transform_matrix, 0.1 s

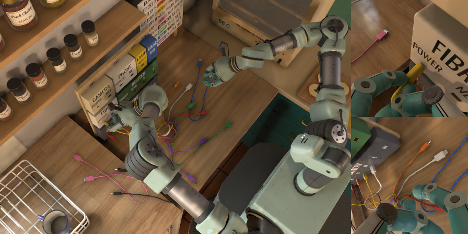R 520 -239 188, 58 28 -76, -69 -33 -64, 21, tips 0 29 102, 12 7 147, -12 7 147. L 667 147 166, 51 52 -68, 86 -32 39, 18, tips 0 -28 101, 7 -9 145, -10 -7 146. Base. Camera 148 435 1333, 27 -36 -89, -77 -64 2
right matrix: 0.432 -0.690 0.581 0.520 -0.902 -0.330 0.280 -0.239 -0.002 -0.645 -0.764 0.188; gripper: 0.021; thumb: 0.000 0.029 0.102; index: 0.012 0.007 0.147; middle: -0.012 0.007 0.147
left matrix: 0.015 0.861 0.509 0.667 0.788 -0.323 0.524 0.147 0.616 0.393 -0.683 0.166; gripper: 0.018; thumb: 0.000 -0.028 0.101; index: 0.007 -0.009 0.145; middle: -0.010 -0.007 0.146
base: 0.000 0.000 0.000

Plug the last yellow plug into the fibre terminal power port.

right matrix: 0.433 -0.691 0.580 0.521 -0.902 -0.330 0.280 -0.239 -0.002 -0.644 -0.765 0.188; thumb: 0.000 0.028 0.100; middle: -0.012 0.006 0.147
left matrix: 0.012 0.854 0.521 0.684 0.786 -0.330 0.523 0.147 0.618 0.403 -0.675 0.170; gripper: 0.006; thumb: 0.000 -0.028 0.100; index: -0.008 -0.001 0.136; middle: 0.005 0.002 0.137
